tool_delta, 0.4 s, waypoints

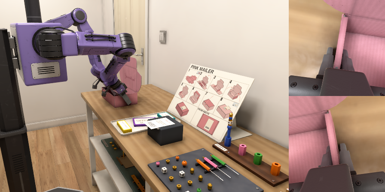R -100 449 1318, 50 84 21, 46 -5 -89, 16. L -208 450 1520, 43 84 33, 47 11 -88, 18. Base. Camera 474, 0 30 95, 100 0 0

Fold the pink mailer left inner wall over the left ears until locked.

R499500503500500500499 L498502504497501498498 B500500500
